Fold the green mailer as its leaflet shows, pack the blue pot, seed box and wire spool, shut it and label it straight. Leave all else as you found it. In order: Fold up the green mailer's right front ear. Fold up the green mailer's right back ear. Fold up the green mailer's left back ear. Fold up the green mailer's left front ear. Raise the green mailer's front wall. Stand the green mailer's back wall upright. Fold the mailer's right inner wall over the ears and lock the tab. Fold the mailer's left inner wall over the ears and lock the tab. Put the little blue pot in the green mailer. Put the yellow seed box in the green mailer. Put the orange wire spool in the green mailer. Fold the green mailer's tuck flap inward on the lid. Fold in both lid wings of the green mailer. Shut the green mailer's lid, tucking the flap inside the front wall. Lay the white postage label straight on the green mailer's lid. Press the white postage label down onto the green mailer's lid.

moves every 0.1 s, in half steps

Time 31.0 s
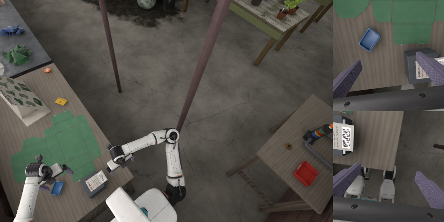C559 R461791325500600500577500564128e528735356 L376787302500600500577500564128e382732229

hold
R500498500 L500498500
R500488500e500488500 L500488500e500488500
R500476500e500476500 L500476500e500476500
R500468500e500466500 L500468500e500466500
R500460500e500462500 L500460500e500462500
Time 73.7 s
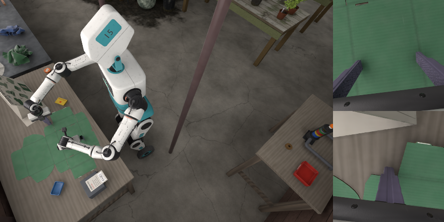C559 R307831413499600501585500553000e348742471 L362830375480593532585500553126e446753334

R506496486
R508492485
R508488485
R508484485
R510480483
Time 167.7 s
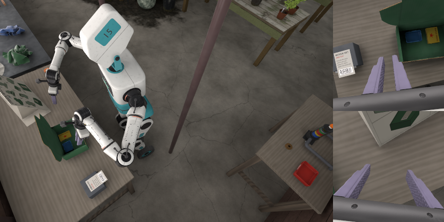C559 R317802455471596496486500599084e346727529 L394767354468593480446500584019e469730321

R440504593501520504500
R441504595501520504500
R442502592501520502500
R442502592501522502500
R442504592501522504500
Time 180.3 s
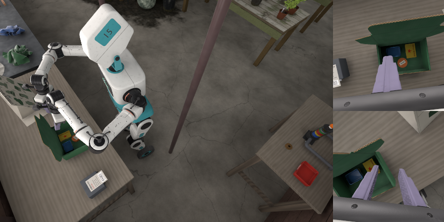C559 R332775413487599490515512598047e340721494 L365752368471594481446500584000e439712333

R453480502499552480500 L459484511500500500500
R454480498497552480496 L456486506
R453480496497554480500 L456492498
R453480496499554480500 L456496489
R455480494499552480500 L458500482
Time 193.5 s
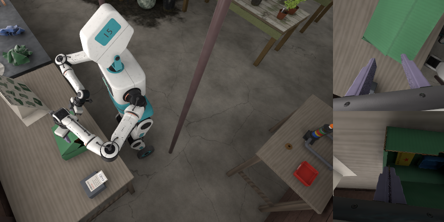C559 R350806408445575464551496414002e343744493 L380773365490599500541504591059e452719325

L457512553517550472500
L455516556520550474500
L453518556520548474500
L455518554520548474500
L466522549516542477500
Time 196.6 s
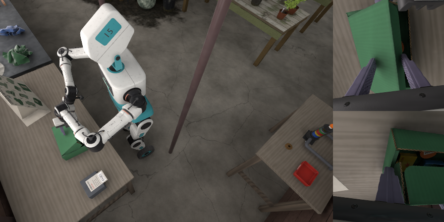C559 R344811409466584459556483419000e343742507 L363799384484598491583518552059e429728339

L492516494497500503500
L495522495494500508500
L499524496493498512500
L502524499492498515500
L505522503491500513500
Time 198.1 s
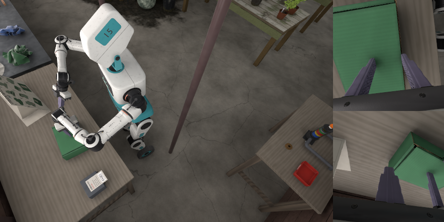C559 R341789422472589465582502442000e342725518 L368811387503600502585497553059e427735342

R499468525528448513500
R501468525526450513500 L504510501503498495500
R498470523525450514500 L507480496501494498500
R500470523525448514500 L511446489501486502500
R502468522525448514500 L520426474500468508500
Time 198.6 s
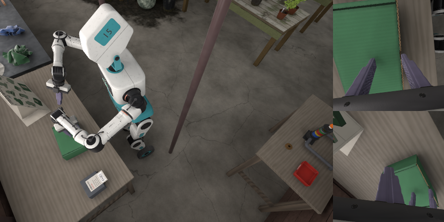C559 R341780429475593475597523491000e342717519 L369806385503600503582496557060e429733340

R503468520523448515500 L533428460501452512497e559462449
R504470515521446515500e504470499 L536432451501446512500
R506472515520446513500 L536432449501444512500
R506472515518448514500 L534434449501444512500
R506472513518446514500 L536436451499444513500
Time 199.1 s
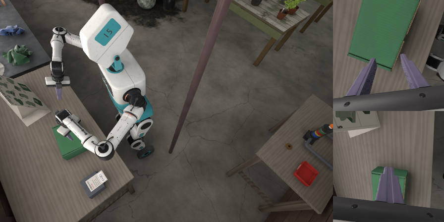C559 R343771433473594480584533544000e343711520 L379787372488599501544504590057e447724327

R507472511518446514500 L536434449499444513500
R507474511516446514500 L535434447502444514497
R508474508514446515500 L535434447501444512500
R510474508514444515500 L536434449499444513500
R510474508514444513500 L538434448499446513500
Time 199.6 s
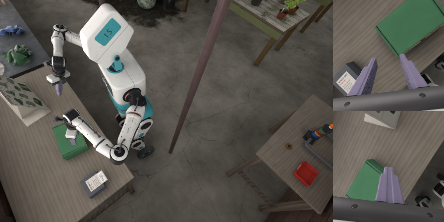C559 R345763436471593479544532584000e344707522 L388768358476597491490506599054e465718322

R510476508514446513500 L540434448499446513497
R510476506514446513500e506484509 L537434446499444513500e549472497
R512474505514444513500 L537434446501444512500
R512474505514444513500 L535442453501452512500
R512476505514444513500 L527454462501460510500
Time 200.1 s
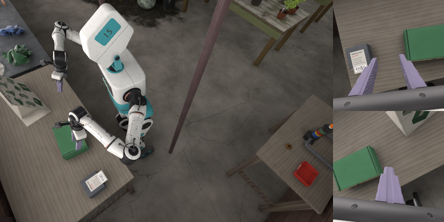C559 R348756438471593476491522597000e346704525 L399750344471593479442501582051e479712321

R510476506514444513500 L515474479499476504500
R510476508514446513500 L505492495
R512476507514446513500 L500500500
R512476505514446513500
R509478504511452511500e505490505
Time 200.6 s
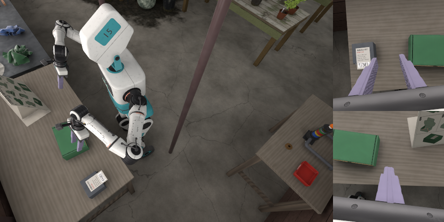C559 R351749439473593473441506581000e347703527 L401747341472593475434500575051e480711321

R507484504508464508500e505492505
R505492503505480505500e502496501
hold
hold
hold
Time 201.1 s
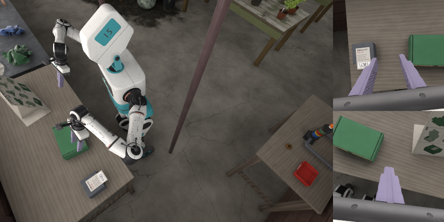C559 R352747440474593473428500569000e348702528 L401747341472593475434500575051e480711321

B501500504
B503500514
B506500529
L501500498 B510500544
R501500496 B513501555
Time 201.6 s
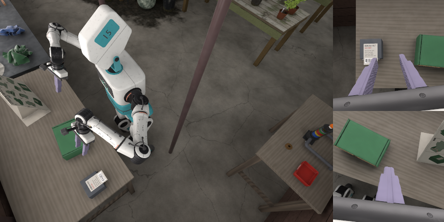C559 R352747427477593470421500561000e340702517 L411747334475593472426500568051e489711322

B514501563
B515501569
R500500500500498500500 L502500499 B515501570
B515501567
B513501561
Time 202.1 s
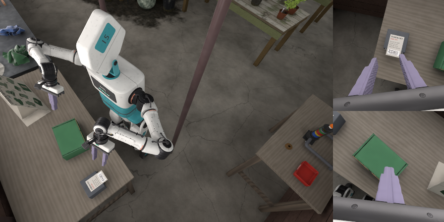C559 R356747394486593465408500538000e322702479 L437747320483593467411500546051e516711328

B511501553
B509500541
L499500502 B506500526
R497500503500502500500 B502500511
L496500501
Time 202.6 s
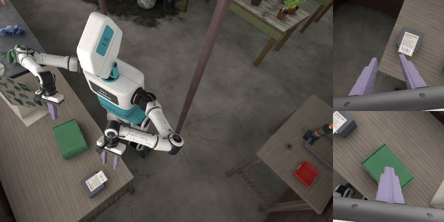C559 R361747382489593464404500528000e317702458 L450747316486593465407500536051e529711335

R501498504
L500500500
hold
hold
hold
L499504490513502509500
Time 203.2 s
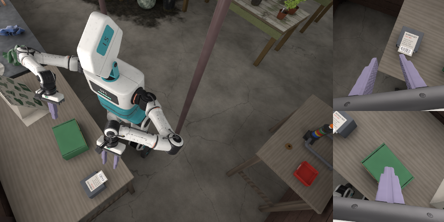C559 R361747382489593464404500529000e317702458 L449747316486593465407500537051e529711335

L498508478528506519500
L500512469539508529500
L499512465544510533500
L498512461547510535500
L498514461547510537500
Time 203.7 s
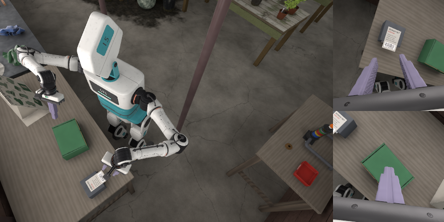C559 R361747382489593464404500529000e317702458 L449750308460592503415462537051e537718338

L500526461547510537500
L500542463544510533500
L500566471534508526500
L501590479524504518500
L501602487511502509500e491530496
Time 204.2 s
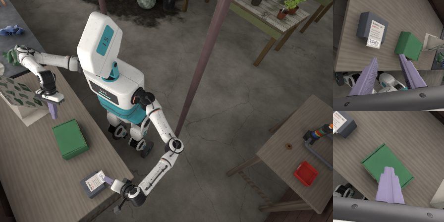C559 R361747382489593464404500529000e317702458 L449765299439569538433429522051e532728336

L501604496503500503500
L500594500
L500580500
L502546499
L500514500
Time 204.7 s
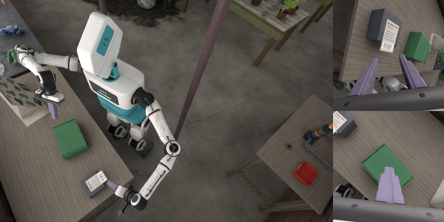C559 R361747382489593464404500529000e317702458 L449787299438568539434427521051e531735336

hold
hold
hold
hold
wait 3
L496520507512498513495
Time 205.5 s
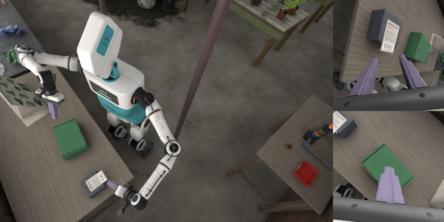C559 R361747382489593464404500529000e317702458 L449787299438568539434428521051e531735336

L495544518522494529490
L490564525530490540500
L485568527532490543497
L469568531528490542500e460600521
L456564535520490536500e456604529
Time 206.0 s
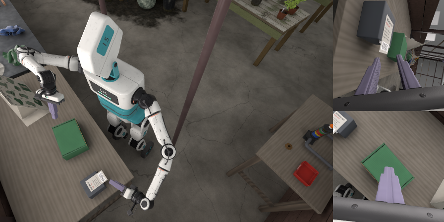C559 R361747382489593464404500529000e317702458 L444803306417531546463407495038e525754339

L455546533512494522500e465572524
L457524524504498507500e481538515
L458512520e491524513
L460508521500500500462e495522512
L477506513e498512507
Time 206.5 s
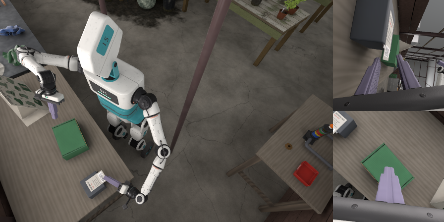C559 R361747382489593464404500529000e317702458 L432810313413519546473404489038e520766344

L493502504e501504502
hold
hold
hold
hold
hold
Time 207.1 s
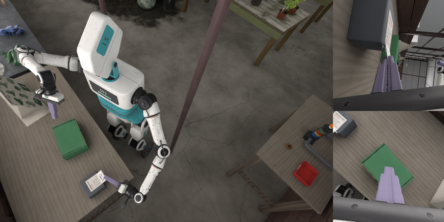C559 R361747382489593464404500529000e317702458 L431810313413519546474404489000e520767345

L504478499499500498500
L507450496499500496500
L516430491495502489500
L521420486491504482500
L526412482489506474500
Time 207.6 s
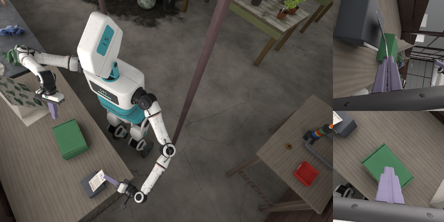C559 R361747382489593464404500529000e317702458 L434796312416528546466406493000e528759343

L528408480490508470500
L510408485500502469500
L488418493512494476500e497454480
L464448506524486489500
L452478513532482502500
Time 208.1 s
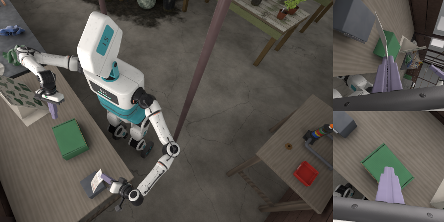C559 R361747382489593464404500529000e317702458 L434774309423544546445417488000e530745338

L466496511522488506500
L488500503
L498500501
hold
hold
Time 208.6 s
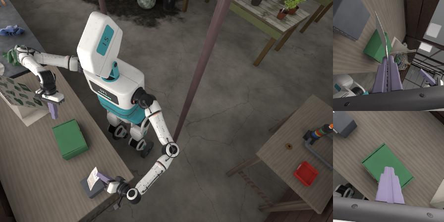C559 R361747382489593464404500529000e317702458 L429774311420538546448418477000e530747339

hold
R496508499499504498500 L478502525501500502500
R494516500501508496500 L455502550
R490522501502512493500 L442502568501502504500
R487526497502516493500 L436502576504504505500
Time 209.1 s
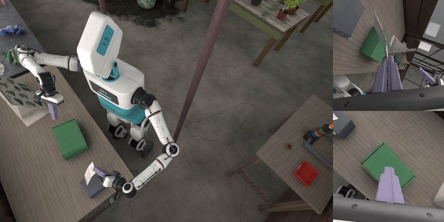C559 R360749382490593465405502533000e316704459 L423774318419537546449417477000e530749340

R487530497502518493500 L432504579504504505500e488518501
R485532498502520491500 L430504579502502506500e485516498
R485534498501520489500 L430502579502502506500e479518498
R485534498501520489500 L432502579504504505500e470522496
R484534496502520491500 L432502577504504505500
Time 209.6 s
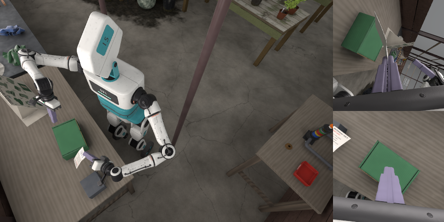C559 R356758382492595469413509549000e315708461 L404775340419531550452415476000e525755340

R484534496502520491500 L432504577502502506500
R485534498502520491500 L432504579502502506500
R485534498502520491500 L432504579502504506500
R485534498504520491500 L432502579502504506500
R485534498502520491500 L432502577504502505500e445518496
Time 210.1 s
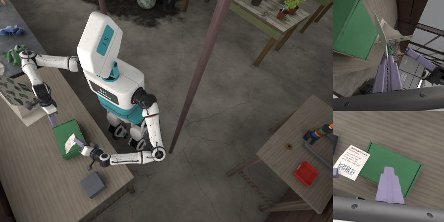C559 R351768381495596473427515567000e314713462 L383776364420525554457413476000e512763339

R485534498501520489500 L434502576504502505500
R485534498501520489500 L434506576502502506500
R487530497502518491500 L438526571502502506500
R489526497502516493500 L450546559501502504500
R491522496501512496500 L472562533
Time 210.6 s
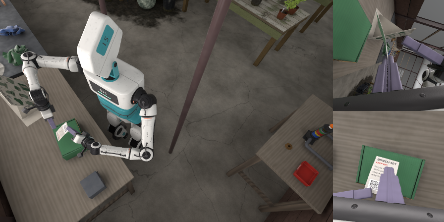C559 R347777380499597475442520579000e314717463 L366782384420520556460412475000e495770342

R494518500501510496500 L491564511
R496510501 L500542500
hold
hold
hold
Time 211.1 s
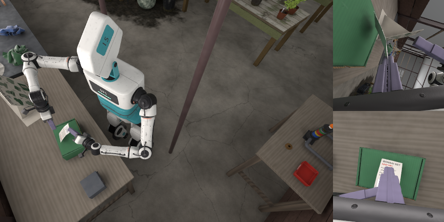C559 R346780380500597475446521582000e314718464 L365791386420520556460412475000e494775346

R500530500 L507522502
R500562500 L512542507502502499500e509518516
R501582502e500522500 L512548507e507520519
R502592501 L510542506501502502500
R502590501500502500500 L508538506
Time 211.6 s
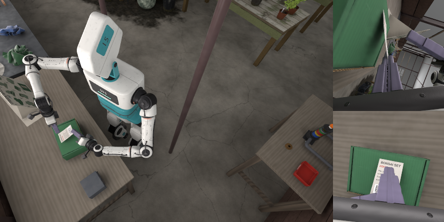C559 R347797380500597476446520582000e314723463 L367800387420519557460412475000e496780351

R501582502 L505532505
R501568504 L502518501
R501550504 L502506501499500498513
R501526502
hold
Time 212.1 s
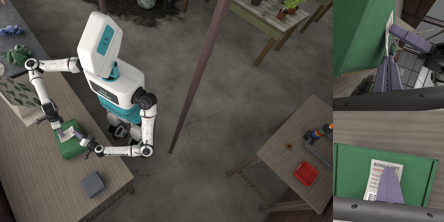C559 R347811381499597475447521582000e314729462 L368805388420520557460412475000e496782353

hold
hold
hold
L498500499
hold
